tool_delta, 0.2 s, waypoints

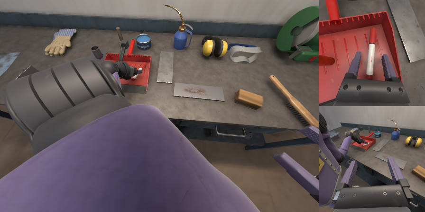R 225 182 18, -53 12 84, 85 -2 53, 68. L -120 395 403, 32 66 68, 90 0 -43, 46. Camera 440, 0 89 45, 100 0 0

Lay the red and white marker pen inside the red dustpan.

R500500500500500500500 L509500464499500499500
